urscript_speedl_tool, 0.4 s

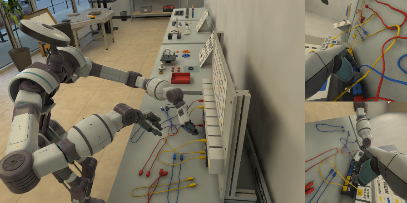R -15 749 989, 64 77 -5, 15 -5 99, 8, tips 21 38 153, 23 79 155, 8 54 93. L 197 915 1182, 62 77 -13, 14 6 99, 0, tips 21 -44 152, 25 -73 154, 9 -56 79. Base. Camera 1830, -3 50 86, 100 6 0

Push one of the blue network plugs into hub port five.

speedl(in_tool([0.000, 0.000, 0.000, 0.00, 0.00, 0.00]), a=5) # right
rq_move(237) # right
set_thumb([0.000, 0.000, 0.000]) # right
set_index([0.000, 0.000, 0.000]) # right
set_middle([0.000, 0.000, 0.000]) # right
speedl(in_tool([0.002, 0.001, 0.013, 0.00, 0.00, 0.00]), a=5) # left
rq_move(255) # left
set_thumb([-0.004, 0.032, 0.012]) # left
set_index([-0.005, -0.031, 0.013]) # left
set_middle([0.000, -0.003, -0.002]) # left
set_base([0.000, 0.000, 0.000])
